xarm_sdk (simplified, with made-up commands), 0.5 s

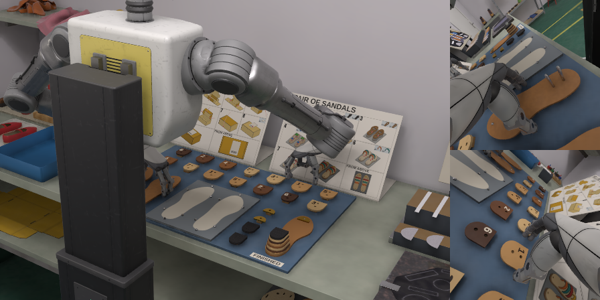R 658 -194 50, 0 0 -100, 1 100 0, 78, tips 11 4 134, 25 98 135, 6 98 135, -11 43 72. L 337 198 34, 0 0 -100, 0 100 0, 84, tips 10 -1 134, 25 -101 135, 7 -101 135, -11 -44 71. Base. Camera -1089 -947 989, 78 48 -41, 53 -85 3
right.set_servo_cartesian([657.6, -193.6, 50.4, -179.8, 0.0, 179.7])
right.set_gripper_position(638)
right.move_thumb(10.9, 3.6, 134.0)
right.move_index(25.4, 97.6, 135.3)
right.move_middle(6.5, 97.8, 135.2)
right.move_ring(-11.0, 43.2, 71.7)
left.set_servo_cartesian([336.8, 197.8, 33.9, 179.9, 0.1, 179.9])
left.set_gripper_position(687)
left.move_thumb(10.5, -1.0, 134.0)
left.move_index(25.2, -101.3, 135.5)
left.move_middle(6.6, -100.7, 135.3)
left.move_ring(-11.0, -43.7, 71.1)
base.move(0.0, 0.0, 0.0)

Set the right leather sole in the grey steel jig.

right.set_gripper_position(636)
right.move_thumb(11.2, 4.1, 133.6)
right.move_index(25.4, 97.8, 135.2)
right.move_middle(6.4, 98.0, 135.2)
right.move_ring(-11.0, 43.2, 71.2)
left.set_servo_cartesian([336.5, 197.9, 24.2, 179.9, 0.2, 179.9])
left.set_gripper_position(688)
left.move_thumb(10.6, -0.8, 133.7)
left.move_index(25.1, -101.5, 135.5)
left.move_middle(6.5, -100.9, 135.4)
left.move_ring(-11.0, -43.9, 71.0)
base.move(-0.1, 0.1, 0.0)
